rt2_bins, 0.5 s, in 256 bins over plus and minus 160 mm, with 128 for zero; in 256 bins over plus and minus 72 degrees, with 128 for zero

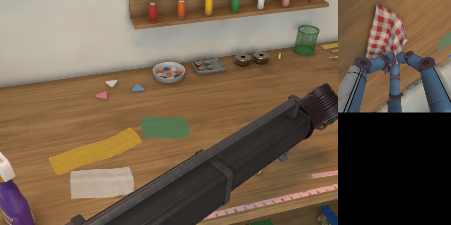R 916 -180 851, 14 52 -84, 21 82 54, 0, tips 0 -6 146, 7 5 146, -8 5 145. Camera 84 -362 1580, 69 39 -60, 49 -87 0

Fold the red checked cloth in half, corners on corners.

0 122 120 168 157 120 127 185 128 128 128 128 128 128 128 128 128
